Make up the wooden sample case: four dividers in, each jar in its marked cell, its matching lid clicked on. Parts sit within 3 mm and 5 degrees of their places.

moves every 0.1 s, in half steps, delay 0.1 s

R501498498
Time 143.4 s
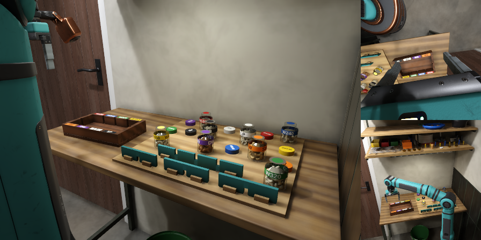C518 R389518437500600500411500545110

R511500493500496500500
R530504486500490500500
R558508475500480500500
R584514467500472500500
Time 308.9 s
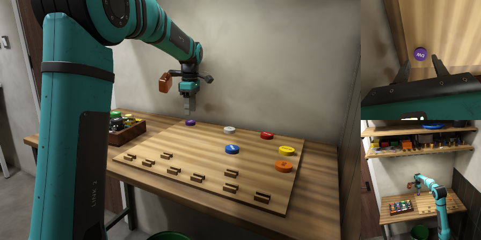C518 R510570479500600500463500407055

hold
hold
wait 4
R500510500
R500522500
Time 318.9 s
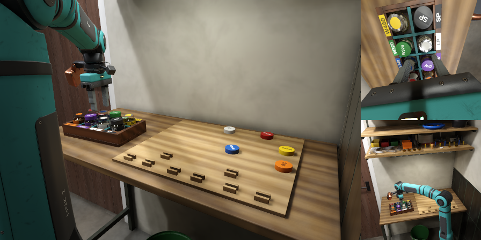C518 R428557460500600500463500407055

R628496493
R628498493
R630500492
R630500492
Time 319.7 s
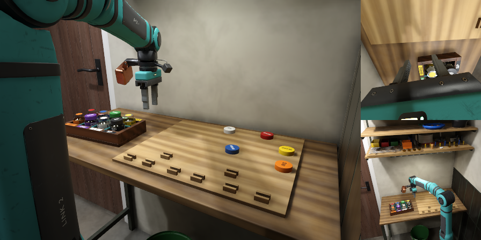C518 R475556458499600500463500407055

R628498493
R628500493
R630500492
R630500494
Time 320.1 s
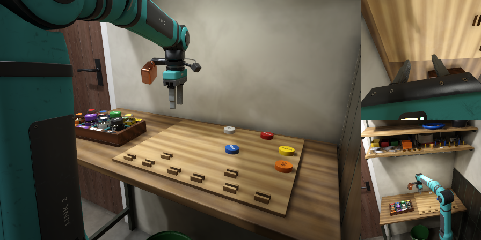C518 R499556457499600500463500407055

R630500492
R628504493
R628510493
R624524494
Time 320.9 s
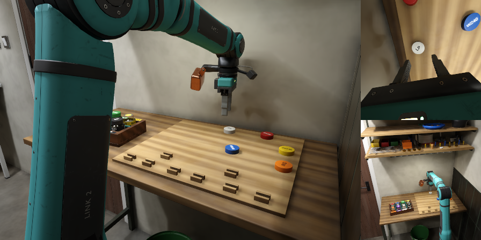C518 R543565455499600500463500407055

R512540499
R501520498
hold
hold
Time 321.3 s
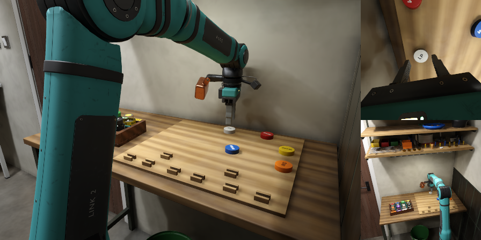C518 R546572455500600500463500407055

hold
hold
hold
R496498501
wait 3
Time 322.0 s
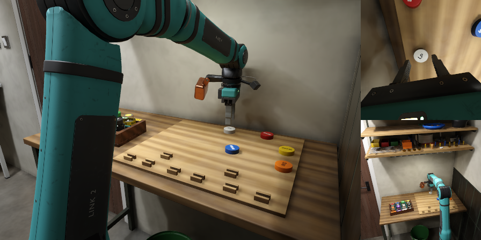C518 R546572455500600500463500407055

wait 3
R500508498
R498522499
R498536499
R498540499
R500534498
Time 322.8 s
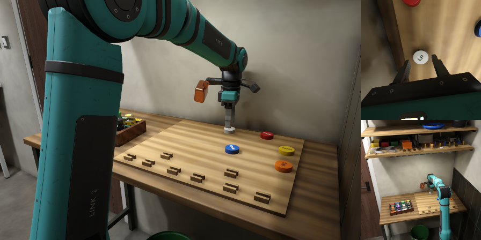C518 R545576456500600500463500407055

R500522500
hold
R498502499
hold
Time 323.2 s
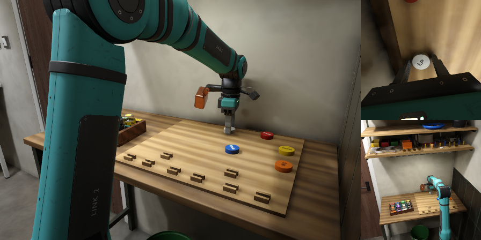C518 R546581456500600500463500407055

R500498498500500500460
R500496498500500500460
R500496498500500500460
R498496499500500500490
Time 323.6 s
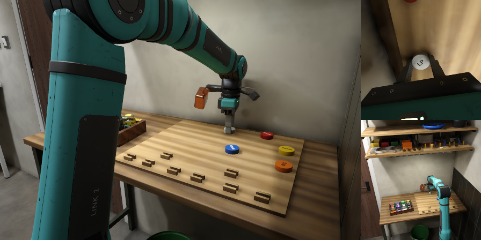C518 R546581456500600500463500407042

R498498499500500500490
R498498499500500500490
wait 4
R500478500
R498454499
R489418499
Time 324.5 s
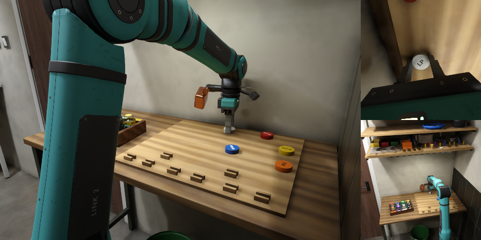C518 R545580456500600500463500407042

R477396500
R454390499
R432398499
R404418497
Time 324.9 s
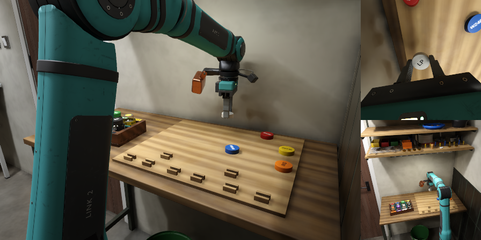C518 R542564455500600500463500407042

R390436497
R377458496
R373472497
R370486498
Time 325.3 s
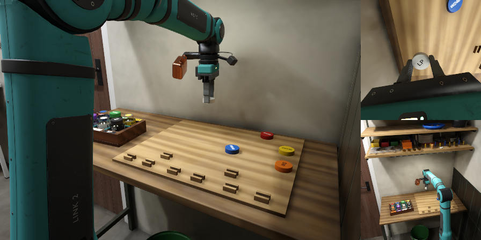C518 R523551455501600500463500407042

R370494498
R370498498
R369498496
R369500496
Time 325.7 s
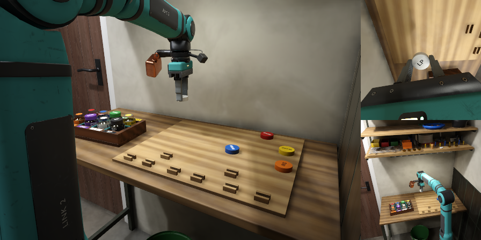C518 R499549455501600500463500407042

R369500496
R370500498
R370498498
R369498496
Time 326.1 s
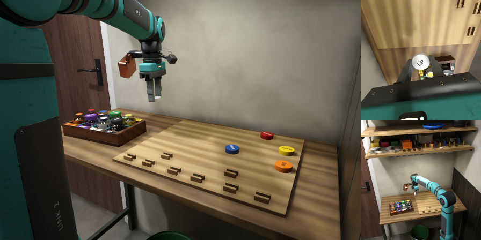C518 R474549454501600500463500407042

R369500496
R371500497
R373500497
R384502496
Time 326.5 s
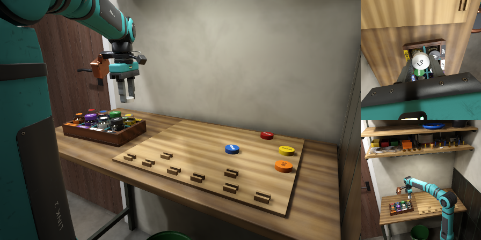C518 R450549454501600500463500407042

R403506498
R432512499
R460514498
R483510498
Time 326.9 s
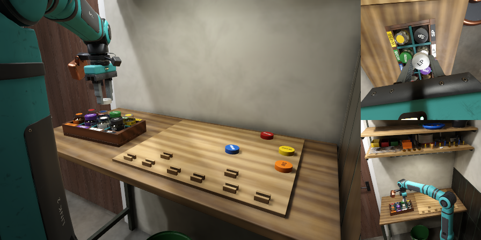C518 R431550454501600500463500407042

hold
R498498499
hold
hold
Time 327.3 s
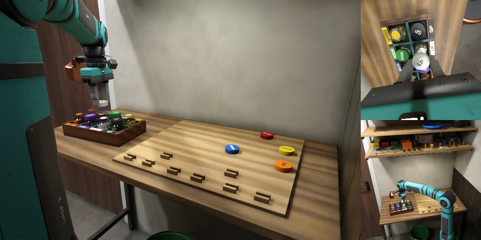C518 R429552454500600500463500407042

R501498498
hold
R503498497
hold
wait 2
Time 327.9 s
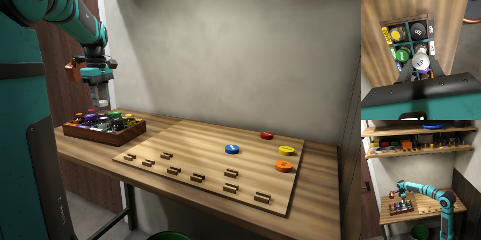C518 R429552454500600500463500407042

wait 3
R501512496
R501528496500498500500
R501544496
R501548498
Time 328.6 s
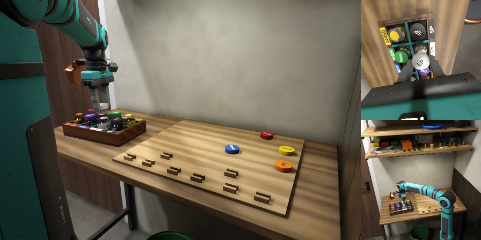C518 R429555453500600500464500407042

R501540498
R501530498
R501520498
R501520498
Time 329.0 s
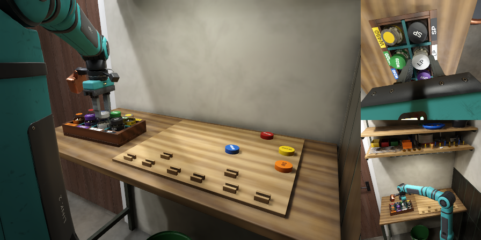C518 R429563453500600500464500407042

R501520496
R501520498
R500516498
R501516498
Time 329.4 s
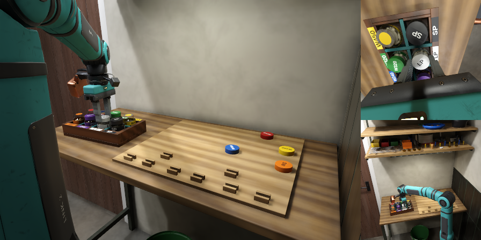C518 R429566453500600500464500407042

hold
hold
R501502498
R501492498
R501486498
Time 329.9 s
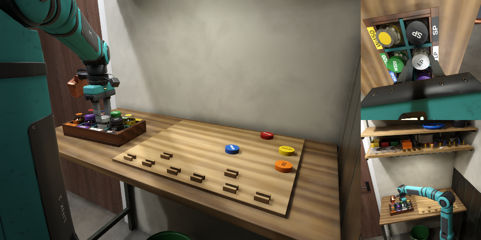C518 R429566453500600500464500407042

R501482496
hold
hold
hold
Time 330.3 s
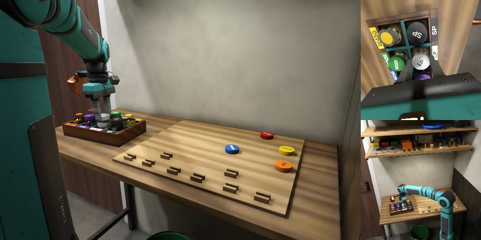C518 R429565453500600500464500407042

hold
R501496498
hold
R501494498
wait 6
R500504498
R497510497
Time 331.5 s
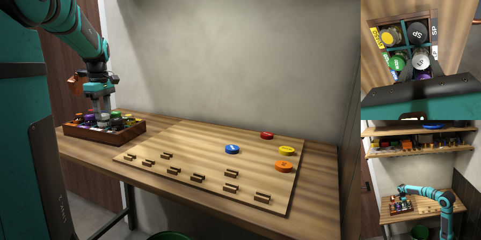C518 R429564453500600500464500407042

R497510497
R500506498500500500513
hold
hold
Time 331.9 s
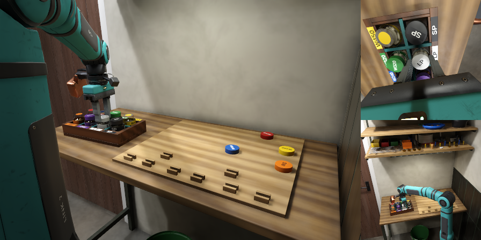C518 R429566453500600500464500407050

hold
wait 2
R501478498
R507460494
R532446486
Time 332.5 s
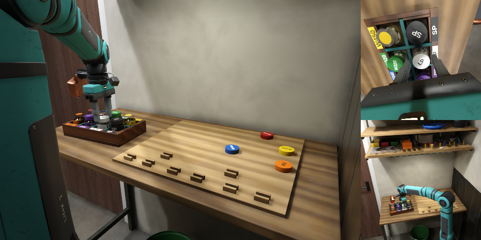C518 R429565453500600499464500407055

R562448474
R593462467
R610480460
R617492456
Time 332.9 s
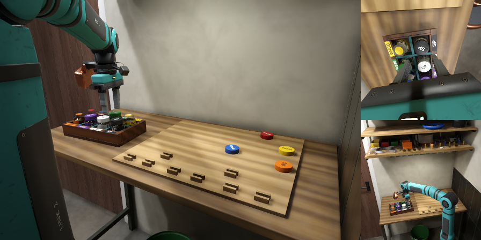C518 R441557449500600500464500407055

R618498454
R620498453
R621498455
R621498455
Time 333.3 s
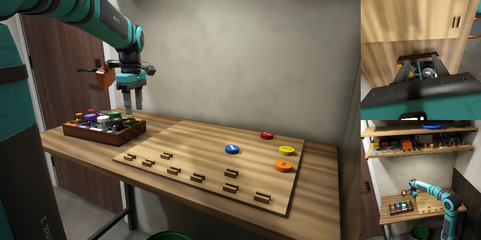C518 R463556441499600500464499407055

R621498455
R621500455
R621500455
R619500456
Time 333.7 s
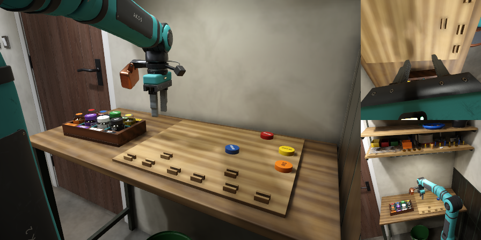C518 R486556433499600500464500407055

R619498456
R619498456
R621500455
R621506455
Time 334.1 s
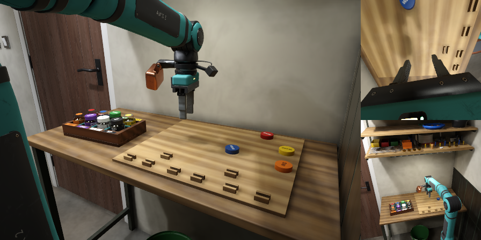C518 R508556425499600500464500407055

R619512456
R615524457
R608538461
R585554468
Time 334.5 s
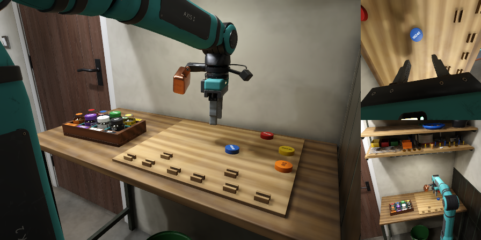C518 R529559418499600500464500407055

R556562478
R528554487
R511538495
R502520500
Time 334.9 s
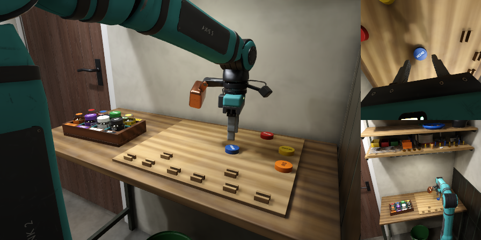C518 R539570414500600500464500407055

hold
R498500499
hold
hold
hold
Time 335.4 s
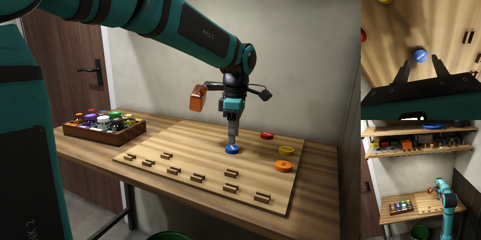C518 R540571414500600500464500407055

hold
R496500501
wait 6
R500510498502502500500
R500522498
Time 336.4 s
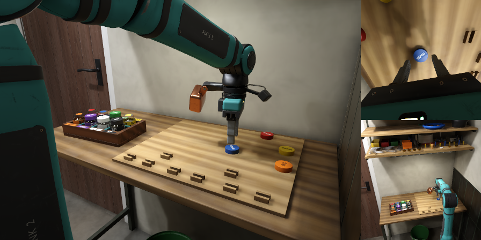C518 R539572414500600500464500407055

R500536498
R498540500
R498534499
R498522500
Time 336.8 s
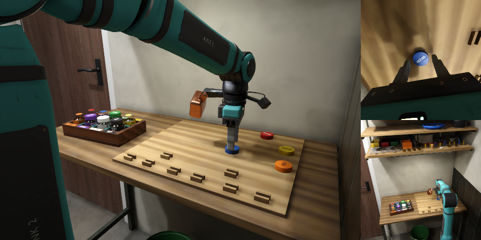C518 R539578414500600500463500407055

hold
hold
R500498498
R500498498500500500460
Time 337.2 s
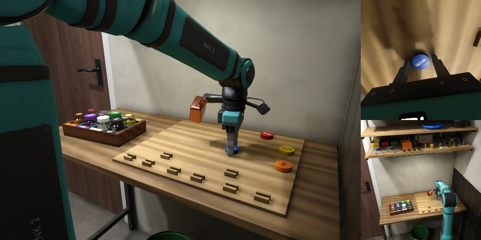C518 R539581414500600500463500407055

R500498498500500500460
R498498499500500500460
R498498499500500500490
R498498499500500500490
R500498498500500500490
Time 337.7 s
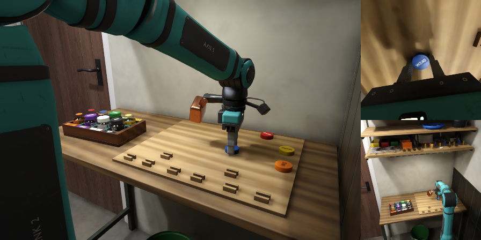C518 R539581414500600500463500407042

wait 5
R498480500
R496458501
R492424502
R483402506
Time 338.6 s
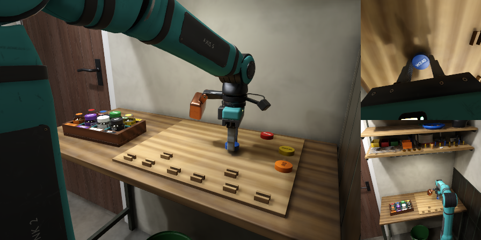C518 R539576414500600500463500407042

R465392515
R445398526
R425416537
R410434545
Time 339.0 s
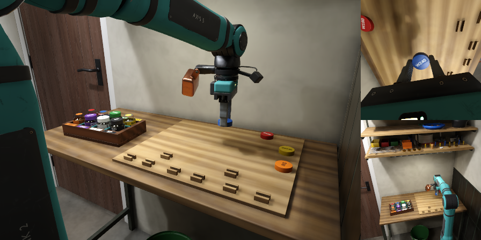C518 R532558418500600500463500407042

R399454550
R394470553
R390484556
R388492557
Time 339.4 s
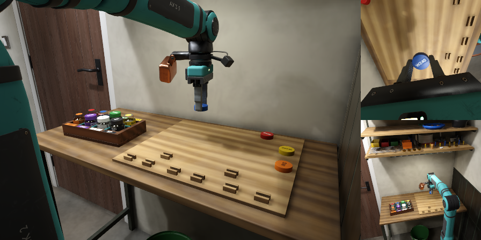C518 R514550427501600500463500407042

R388496557
R388498555
R388498555
R388500555
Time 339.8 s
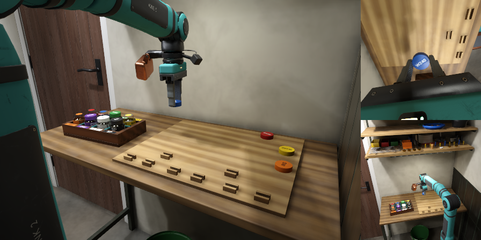C518 R493549438501600500463500407042

R388500557
R388500557
R388500557
R388500557
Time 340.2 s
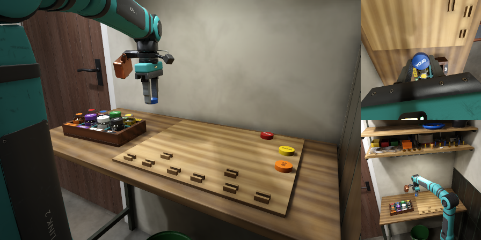C518 R473549449501600500463500407042

R388500557
R388500557
R388500555
R390500556
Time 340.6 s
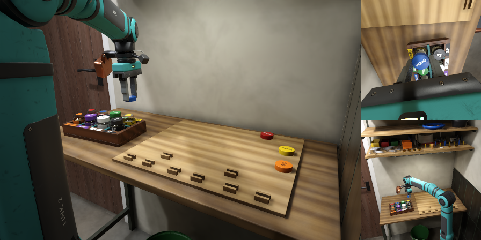C518 R452549459501600500463500407042

R390500554
R394500553
R405504548
R421508540
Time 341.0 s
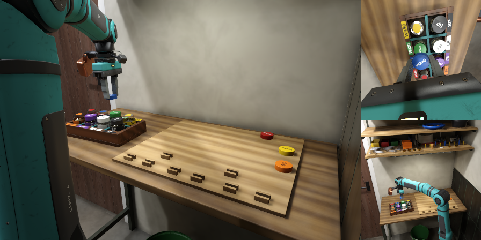C518 R432549469501600500463500407042

R445512528
R467512515
R485506506
hold
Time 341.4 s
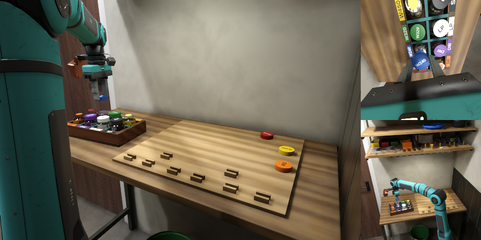C518 R422551475500600500463500407042

hold
R501498498
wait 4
R503496497
hold
hold
